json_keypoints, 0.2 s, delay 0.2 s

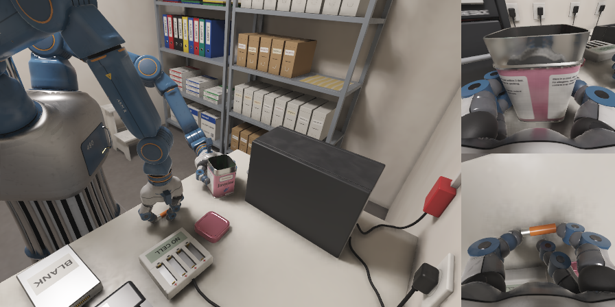R 461 -289 926, 0 0 -100, 86 50 0, 31, tips 0 -33 116, 16 33 118, -15 8 119. L 619 -153 947, 39 -91 -12, -92 -39 0, 67, tips 0 48 116, 15 -42 118, -15 -42 117. Camera 579 -774 1426, 10 84 -53, 100 -8 6
{"right": {"points": [461.1, -289.5, 1045.5, 439.0, -302.4, 925.5, 483.3, -276.5, 925.6], "thumb": [0.0, -33.3, 116.0], "index": [15.5, 33.4, 117.6], "middle": [-15.2, 7.7, 119.3]}, "left": {"points": [572.4, -43.1, 961.6, 579.0, -169.8, 946.6, 659.2, -135.6, 946.8], "thumb": [0.0, 47.5, 115.6], "index": [15.0, -42.3, 117.5], "middle": [-15.4, -42.3, 117.4]}}

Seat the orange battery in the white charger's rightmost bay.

{"right": {"points": [461.1, -289.3, 1045.8, 447.3, -297.3, 925.8, 475.0, -281.1, 925.8], "thumb": [0.0, -26.3, 114.0], "index": [15.0, 26.1, 115.5], "middle": [-15.2, 4.1, 117.0]}, "left": {"points": [572.4, -43.0, 962.2, 585.9, -166.7, 946.9, 652.3, -138.4, 947.1], "thumb": [0.0, 27.3, 111.6], "index": [16.0, -24.5, 113.7], "middle": [-15.3, -24.5, 113.5]}}
